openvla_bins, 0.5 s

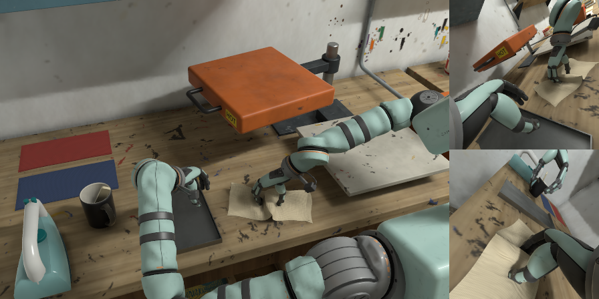R 120 142 1151, 0 79 61, -99 -9 12, 37, tips 12 12 105, 18 61 106, 3 62 105. L -57 113 1048, 30 70 65, -28 72 -64, 41, tips 13 -12 105, 18 -66 106, 3 -66 105. Camera 832, -1 -79 -61

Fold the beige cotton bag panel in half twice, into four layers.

133 129 128 128 128 128 23 128 136 128 128 121 128 128 121 128 128 128 128 128 128 128 128 128 128 128 128 128 128 128 128 128
